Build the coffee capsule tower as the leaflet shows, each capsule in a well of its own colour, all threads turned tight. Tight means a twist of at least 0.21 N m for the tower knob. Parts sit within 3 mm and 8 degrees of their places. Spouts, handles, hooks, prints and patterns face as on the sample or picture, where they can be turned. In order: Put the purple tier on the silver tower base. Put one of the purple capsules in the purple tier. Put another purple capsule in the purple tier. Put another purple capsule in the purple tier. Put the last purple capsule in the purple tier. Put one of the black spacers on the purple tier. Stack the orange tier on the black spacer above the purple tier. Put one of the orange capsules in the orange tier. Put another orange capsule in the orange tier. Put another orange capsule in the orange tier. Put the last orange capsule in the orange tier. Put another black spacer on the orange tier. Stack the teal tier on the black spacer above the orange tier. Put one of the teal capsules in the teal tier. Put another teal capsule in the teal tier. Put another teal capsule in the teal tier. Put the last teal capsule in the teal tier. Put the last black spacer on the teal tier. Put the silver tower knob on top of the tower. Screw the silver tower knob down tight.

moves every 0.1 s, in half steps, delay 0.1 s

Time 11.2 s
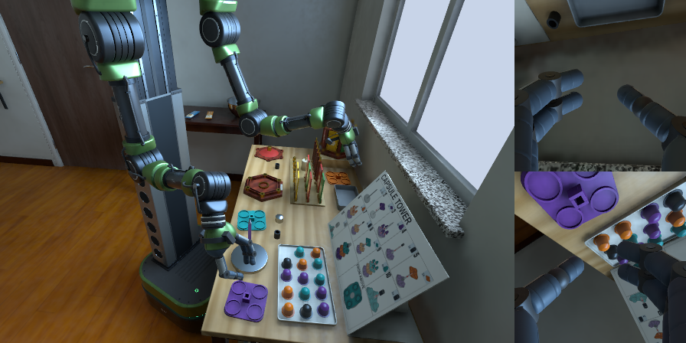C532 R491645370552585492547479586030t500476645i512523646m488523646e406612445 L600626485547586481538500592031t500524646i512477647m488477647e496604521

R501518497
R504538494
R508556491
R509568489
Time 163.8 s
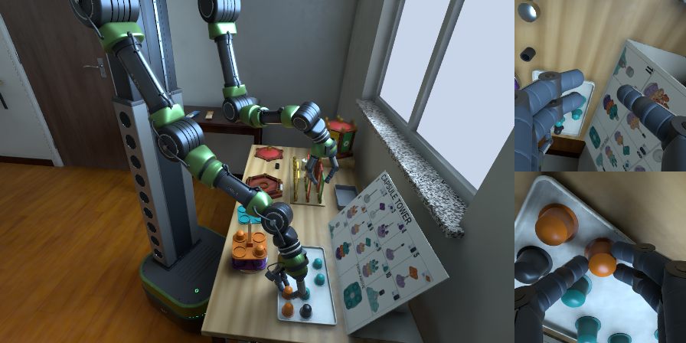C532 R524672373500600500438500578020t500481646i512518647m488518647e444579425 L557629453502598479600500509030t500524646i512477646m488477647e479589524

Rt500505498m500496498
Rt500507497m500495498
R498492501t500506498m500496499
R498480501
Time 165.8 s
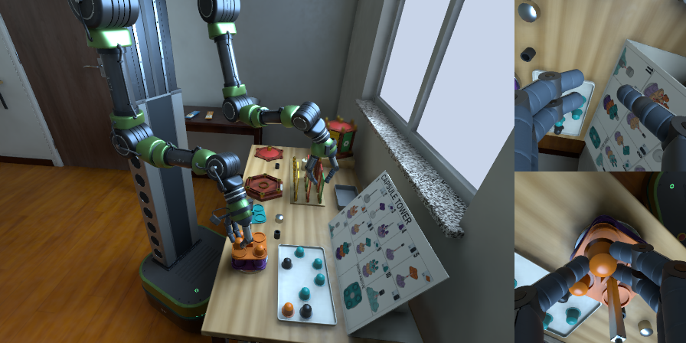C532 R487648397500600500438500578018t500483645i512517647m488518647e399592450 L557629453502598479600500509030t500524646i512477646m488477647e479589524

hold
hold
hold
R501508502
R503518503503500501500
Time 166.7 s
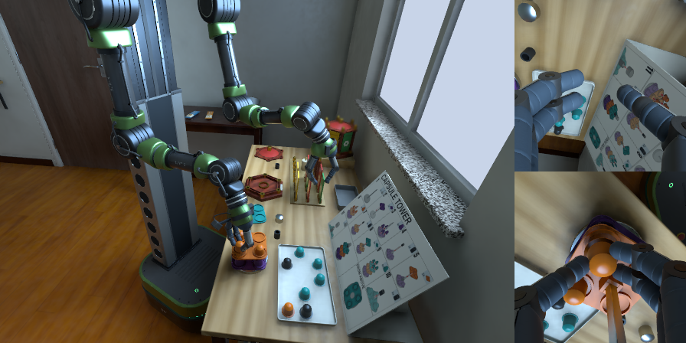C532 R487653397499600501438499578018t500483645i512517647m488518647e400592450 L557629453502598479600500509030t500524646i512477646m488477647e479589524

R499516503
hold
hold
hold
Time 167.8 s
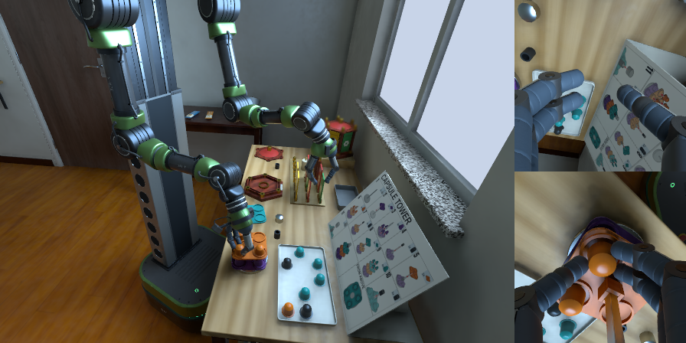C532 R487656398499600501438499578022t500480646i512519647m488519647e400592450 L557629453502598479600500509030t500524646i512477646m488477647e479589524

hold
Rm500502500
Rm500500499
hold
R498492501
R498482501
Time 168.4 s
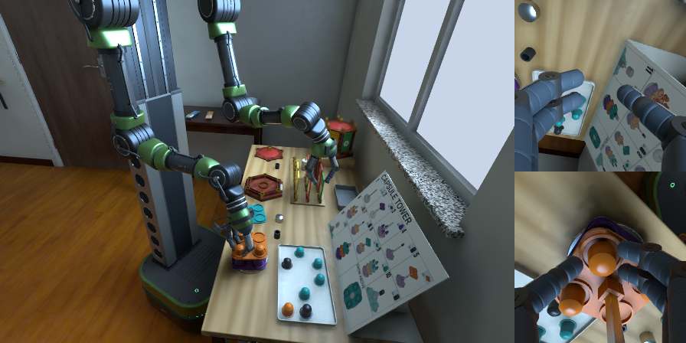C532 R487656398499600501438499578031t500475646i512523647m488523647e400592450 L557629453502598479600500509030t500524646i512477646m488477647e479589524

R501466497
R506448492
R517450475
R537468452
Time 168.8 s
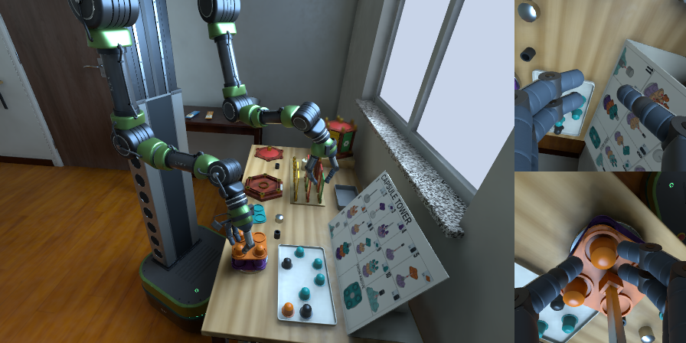C532 R488652397499600501438499578031t500475646i512523647m488523646e400592450 L557629453502598479600500509030t500524646i512477646m488477647e479589524

R555492431
R569508416
R580518411
R585526407
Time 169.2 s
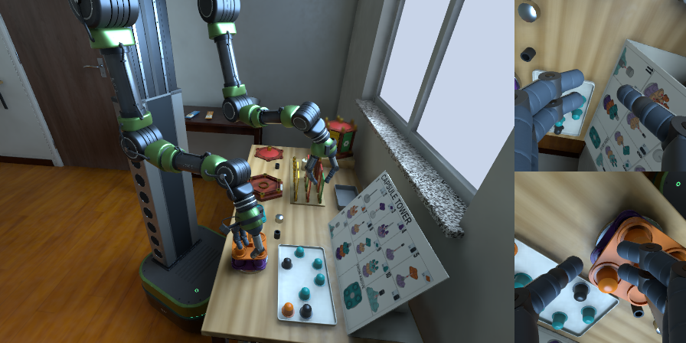C532 R495649388499600501438498578031t500475646i512523647m488523646e410592444 L557629453502598479600500509030t500524646i512477646m488477647e479589524

R588530408497500499500
R588532408
R583534412
R577534420497502499500
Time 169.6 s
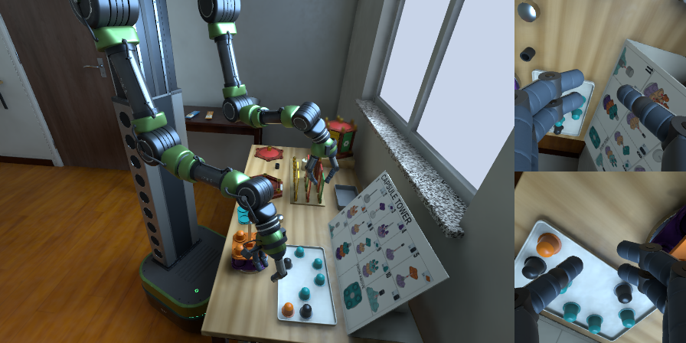C532 R510654372499600501438499578031t500475646i512523647m488523646e427588432 L557629453502598479600500509030t500524646i512477646m488477647e479589524

R561534436
R539532460
R519524481
R506514494
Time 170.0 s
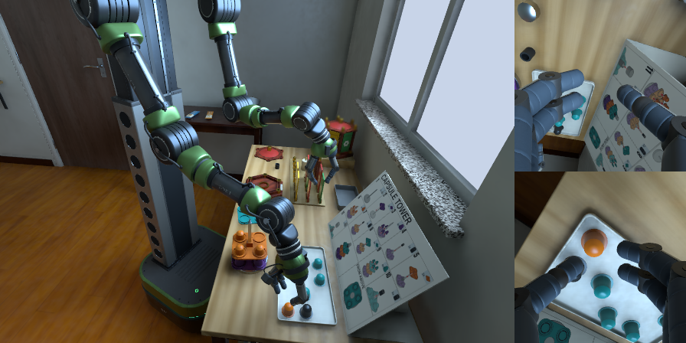C532 R521660360499600501438499579031t500475646i512523647m488523646e442579421 L558629453502598479600500509030t500524646i512477646m488477647e479589524

R500504500499500498500
hold
hold
hold
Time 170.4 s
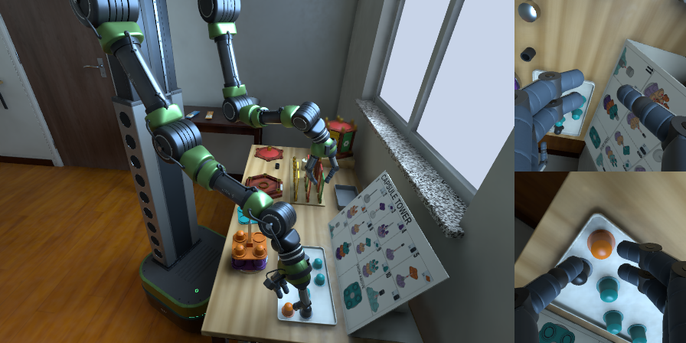C532 R522662359500600500438500579031t500475646i512523647m488523646e444578420 L557629453502598479600500509030t500524646i512477646m488477647e479589524

R501510502
R503520501
R503536501
R503546501
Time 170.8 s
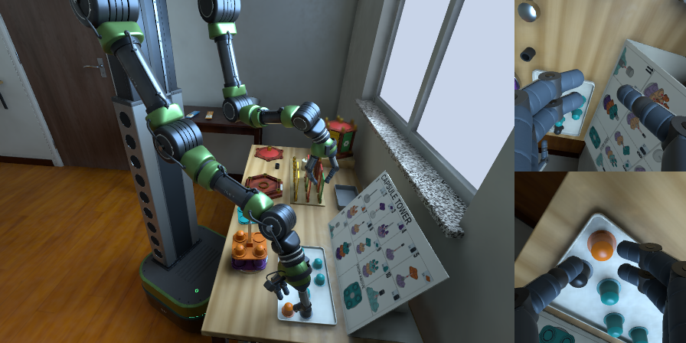C532 R522664359500600500438500579031t500475646i512523647m488523646e444577419 L557629453502598479600500509030t500524646i512477646m488477647e479589524

R501544502
R501534502
R499520503
hold
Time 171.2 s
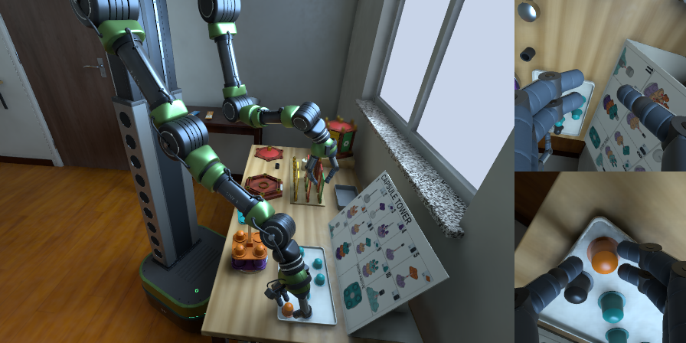C532 R523671359500600500438500579031t500475646i512523647m488523646e449574416 L557629453502598479600500509030t500524646i512477646m488477647e479589524

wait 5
R499496503
hold
R497496503
hold
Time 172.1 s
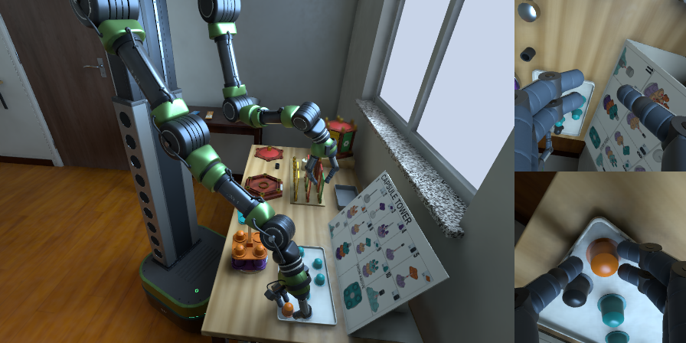C532 R523672359500600500438500579031t500475646i512523647m488523646e450573416 L557629453502598479600500509030t500524646i512477646m488477647e479589524

hold
hold
Rt500505500i500495500m500496500
Rt500506500i500494500m500495500
Rt500506500i500494500
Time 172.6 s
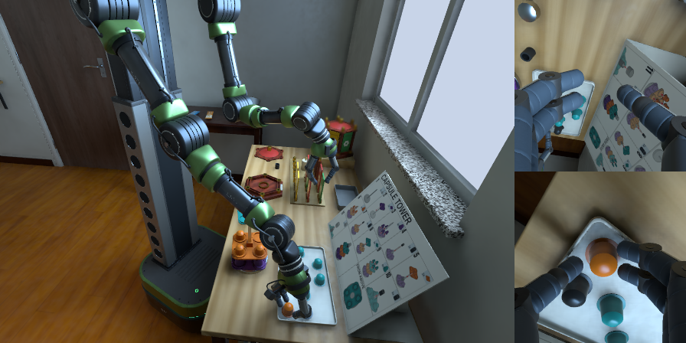C532 R523672360500600500438500579029t500476646i512523647m488523646e450573416 L557629453502598479600500509030t500524646i512477646m488477647e479589524

Rt500506500i500494500m500495500
Rt500506500i500494500m500495500
Rt500502499i500498499m500499500
Rt500505498i500496498m500497499
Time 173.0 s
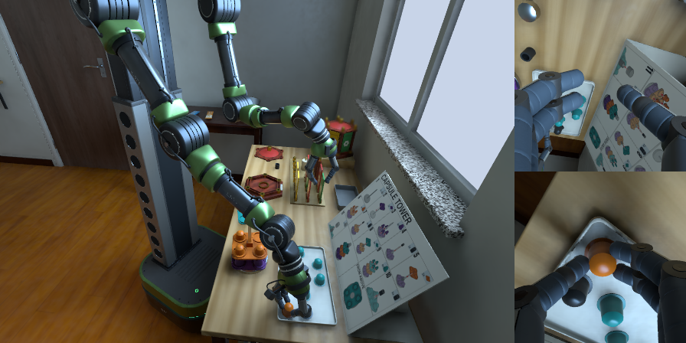C532 R523672359500600500438500579018t500482647i512517648m488518647e450573416 L557629453502598479600500509030t500524646i512477646m488477647e479589524

Rt500506497m500496498
R499496503i500495498m500495498
R498486501t500506498
R497472505
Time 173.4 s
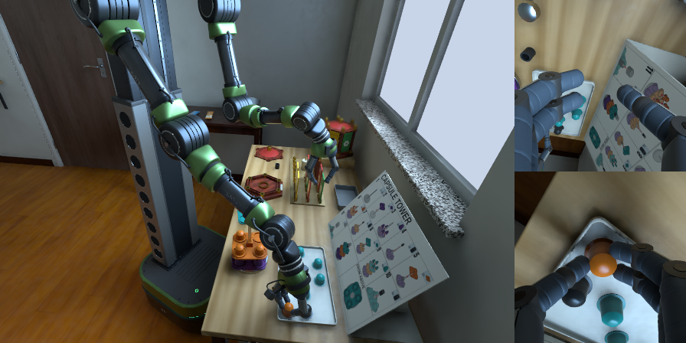C532 R523672360500600500438500579018t500483645i512517647m488518647e450573416 L557629453502598479600500509030t500524646i512477646m488477647e479589524

R495452523499498498500
R490438547500496500500
R486432580500494500500
R482436607502492499500
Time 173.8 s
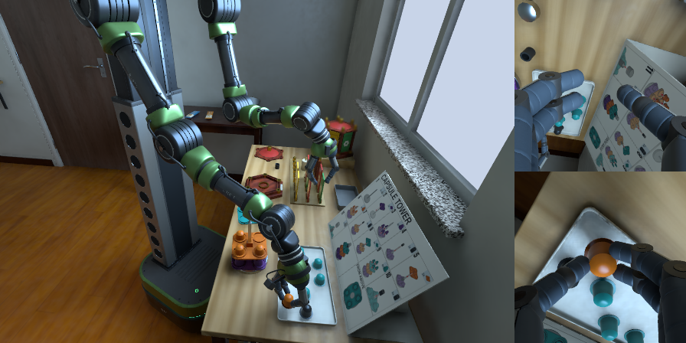C532 R522665364500600500437500578018t500483645i512517647m488518647e444578421 L557629453502598479600500509030t500524646i512477646m488477647e479589524

R480442625504490501500
R479444629504490501500
R479446629504490501500
R477450630504492501500
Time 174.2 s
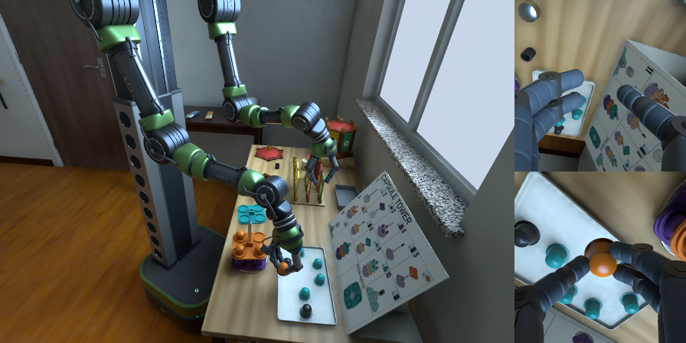C532 R520655383500600501433499575018t500483645i512517647m488518647e432586433 L557629453502598479600500509030t500524646i512477646m488477647e479589524

R466454627502492499500
R450460622500492500500
R431472605498494501500
R422484583498494501500
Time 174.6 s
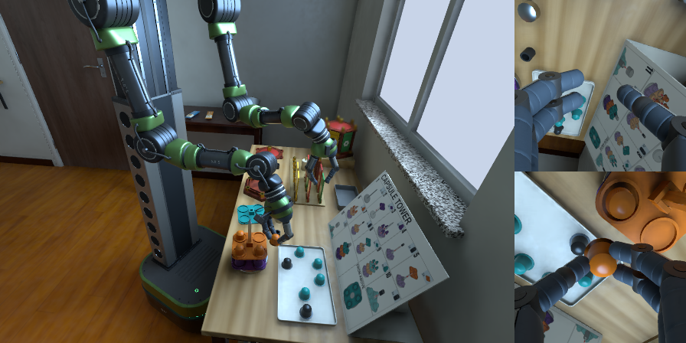C532 R514648404500600502430499571018t500483645i512517647m488518647e421590442 L557629453502598479600500509030t500524646i512477646m488477647e479589524

R431498554498496501500
R449508531
R473510515
hold
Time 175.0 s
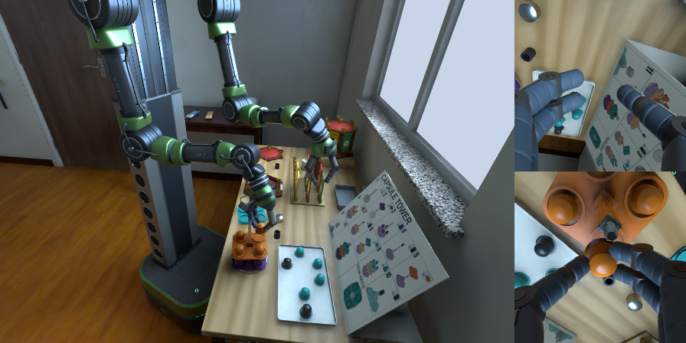C532 R503647413500600500428500570018t500483645i512517647m488518647e408592447 L557629453502598479600500509030t500524646i512477646m488477647e479589524

hold
hold
R496500501
hold
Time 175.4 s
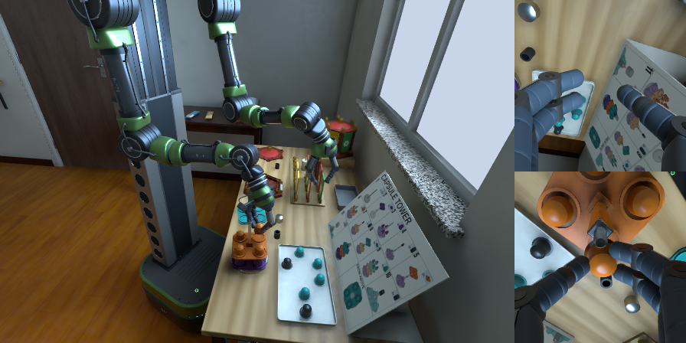C532 R503648413500600501428500570018t500483645i512517647m488518647e406592447 L558629453502598479600500509030t500524646i512477646m488477647e479589524

R498504501
R499512503501500502500
R497526503501500504500
R497536503
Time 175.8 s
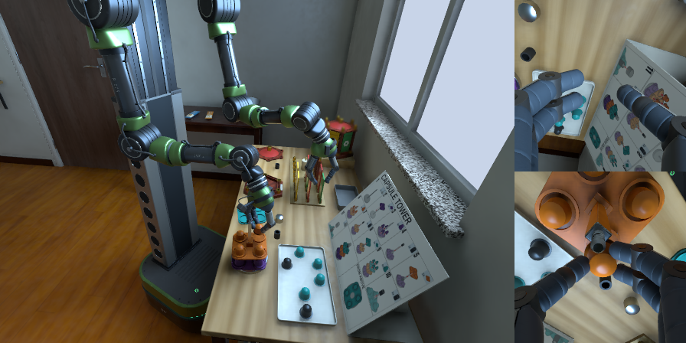C532 R502649413499600501428499570018t500483645i512517647m488518647e406592447 L557629453502598479600500509030t500524646i512477646m488477647e479589524

R497540503
R498534501501500502500
R498524501
hold
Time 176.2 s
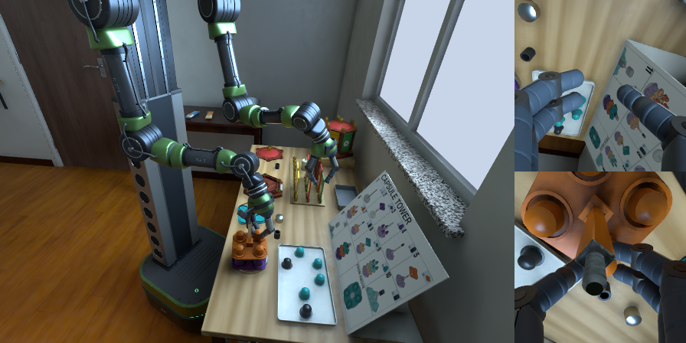C532 R502655413498600501428497570018t500483645i512516647m488518647e407592447 L557629453502598479600500509030t500524646i512477646m488477647e479589524

hold
hold
R498496501
R499492503
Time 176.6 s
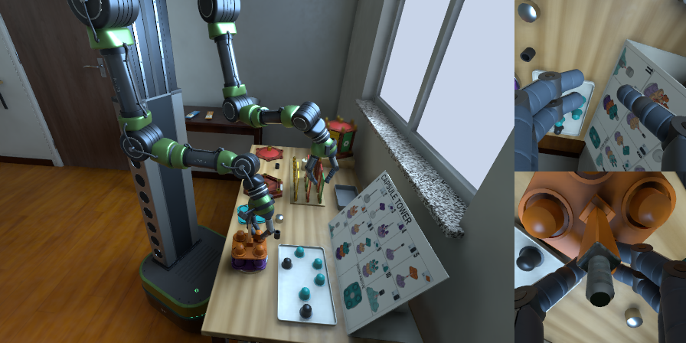C532 R502656413498600501428497570017t500483645i512516646m488518646e408592447 L557629453502598479600500509030t500524646i512477646m488477647e479589524

R499490503
hold
R501498502
R501504502
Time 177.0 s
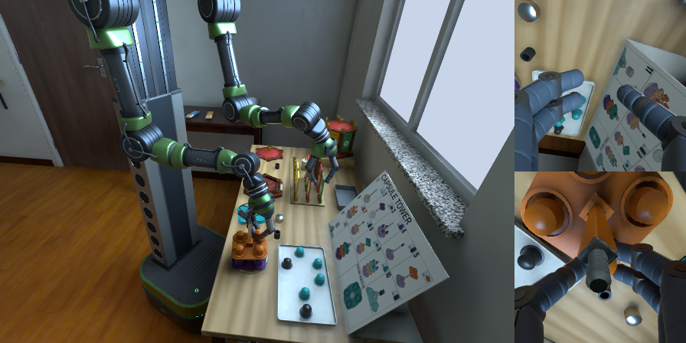C532 R502655413497600502429497570018t500483645i512516646m488518646e408592447 L557629453502598479600500509030t500524646i512477646m488477647e479589524

R501506502
R498506501
R498504501
hold
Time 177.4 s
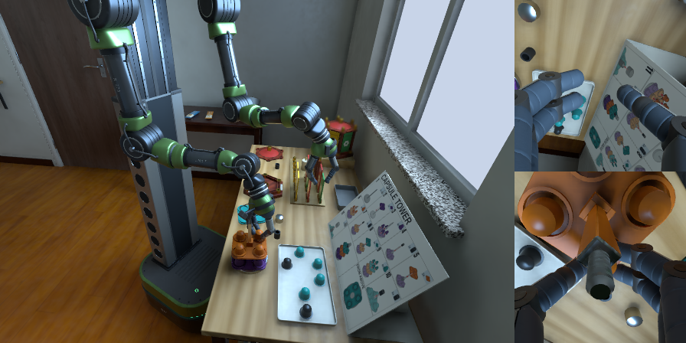C532 R503656413497600501428497570018t500483645i512516646m488518646e408592447 L557629453502598479600500509030t500524646i512477646m488477647e479589524

hold
hold
R499502503
R499504503
hold
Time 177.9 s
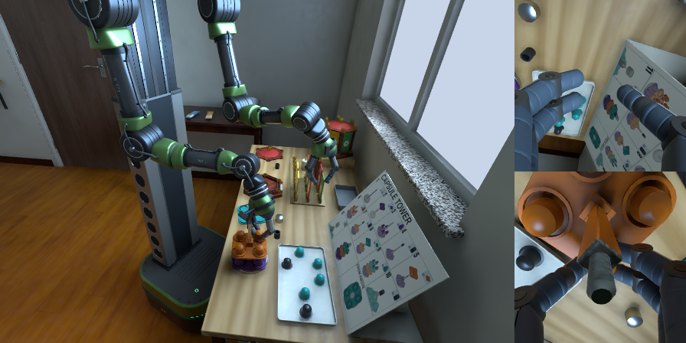C532 R503656413497600502429497570018t500482646i512516646m488518646e408592447 L557629453502598479600500509030t500524646i512477646m488477647e479589524

hold
hold
R498496501
R498492501i500497500
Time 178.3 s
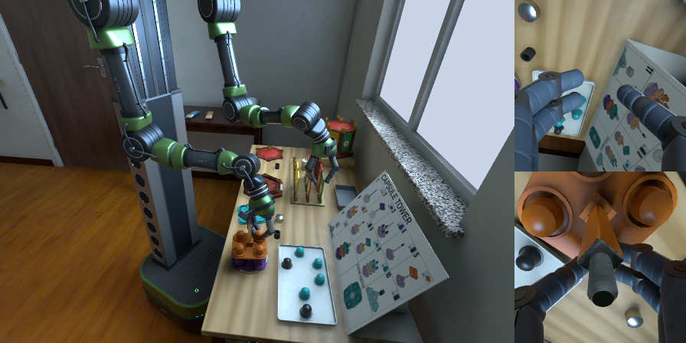C532 R503656413497600502429497570018t500482646i512516646m488518646e408592447 L557629453502598479600500509030t500524646i512477646m488477647e479589524

hold
hold
R500498500
R500502500
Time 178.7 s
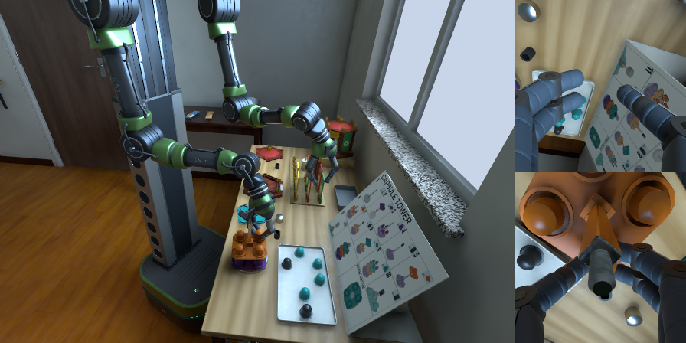C532 R503656413497600502429497570018t500483646i512516647m488518646e408592447 L557629453502598479600500509030t500524646i512477646m488477647e479589524

R500506500
R498506501
R498504501
hold
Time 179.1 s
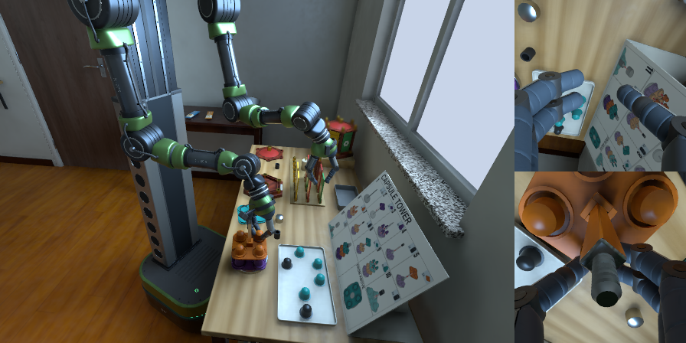C532 R503656413497600502429497570018t500483646i512516647m488518646e408592447 L557629453502598479600500509030t500524646i512477646m488477647e479589524

hold
hold
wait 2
R498502501
hold
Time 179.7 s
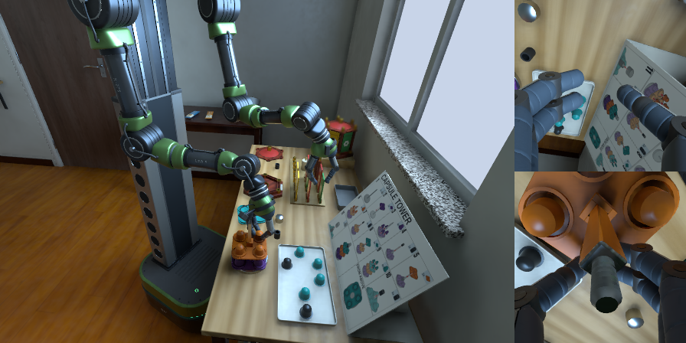C532 R503657413497600501429497570018t500483646i512516647m488518646e408592447 L557629453502598479600500509030t500524646i512477646m488477647e479589524

hold
hold
Rt500503499i500498499m500497499 L497500509500498500500
Rt500499500i500499500m500499500 L497500522503496501500
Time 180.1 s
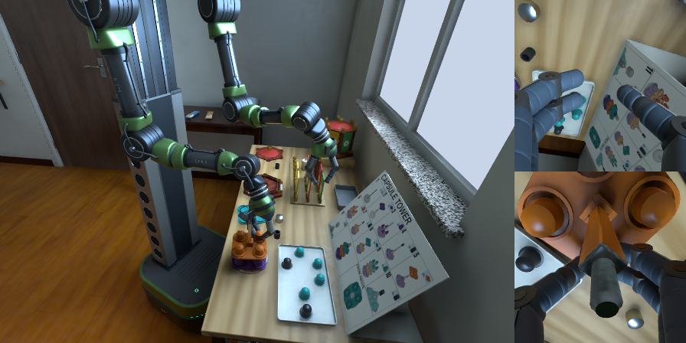C532 R503657413498600501429497570018t500483645i512517647m488518646e408592447 L557629453502598479600500509030t500524646i512477646m488477647e479589524

Rt500498500i500502500m500501500 L493498544504492501500
Rt500497500i500503500m500503500 L492498566506488500500
Rt500497500i500504500m500504500 L490498590506484500500
Rt500495500i500506500m500505500 L486498604509482501500
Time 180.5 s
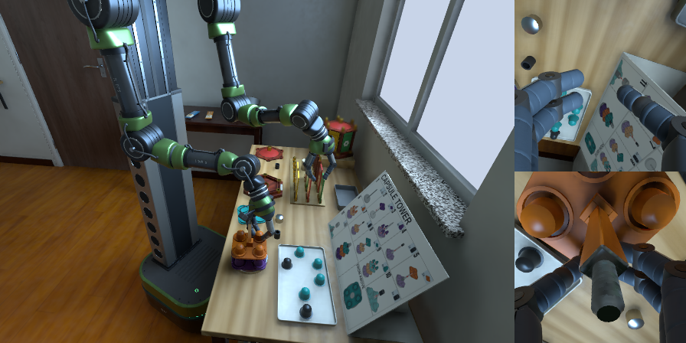C532 R503657413497600502429497570023t500480646i512519647m488520647e408592447 L557629460502598481599500514030t500524646i512477646m488477647e477590527

Rm500503500 L486498606509482501500
R498496501i500503500m500501500 L487498595509484501500
R500486500 L490500573507488502500
R499472498 L493500549505492503500
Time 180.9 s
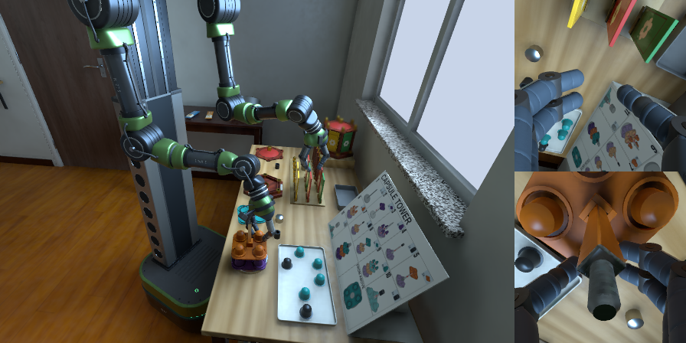C532 R503657413497600502429497570031t500476646i512524647m488524647e408592447 L555629477503599486597500523030t500524646i512477646m488477647e471592534

R502456493 L496500527
R506448485503502501500
R526460470507508502500 L497498505
R551480464508514506500
